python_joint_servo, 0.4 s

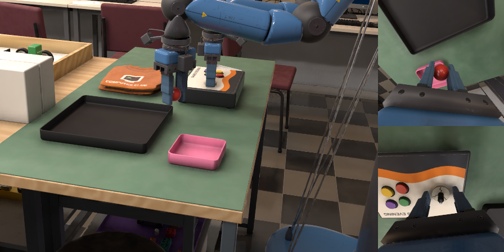R joints -22 14 84 0 -98 22, 491 -51 70, 0 0 -100, 0 100 0, 56. L joints 8 25 77 0 -102 129, 581 281 123, 0 0 -100, -68 -73 0, 32. Torso joints 818. Base. Camera 501 1420 528, 3 -92 -39, -100 -5 5
right.servo_j([-0.381, 0.241, 1.463, 0.000, -1.704, 0.381])
right.gripper.move(0.056)
left.servo_j([0.131, 0.434, 1.341, 0.004, -1.774, 2.260])
left.gripper.move(0.032)
torso.move(0.818)
base.move(0.000, 0.000, 0.000)

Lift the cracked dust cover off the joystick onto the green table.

right.servo_j([-0.381, 0.240, 1.464, 0.000, -1.704, 0.382])
right.gripper.move(0.011)
left.gripper.move(0.000)
